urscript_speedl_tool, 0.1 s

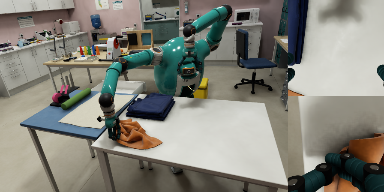R -221 639 884, 3 100 2, 29 -3 96, 0, tips 0 -1 144, 12 -6 141, -12 9 145. L 241 390 1158, 0 100 -1, 97 0 -25, 112, tips 0 65 145, 12 -64 147, -12 -64 147. Base. Camera 1476, -4 41 91, 99 10 0

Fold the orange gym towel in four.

speedl(in_tool([0.004, 0.003, -0.033, 0.00, 0.00, 0.00]), a=5) # right
rq_move(255) # right
set_thumb([0.000, 0.000, 0.000]) # right
set_index([0.000, 0.000, 0.000]) # right
set_middle([0.000, 0.000, 0.000]) # right
speedl(in_tool([0.000, 0.000, 0.000, 0.00, 0.00, 0.00]), a=5) # left
rq_move(28) # left
set_thumb([0.000, 0.000, 0.000]) # left
set_index([0.000, 0.000, 0.000]) # left
set_middle([0.000, 0.000, 0.000]) # left
set_base([0.000, 0.000, 0.00])
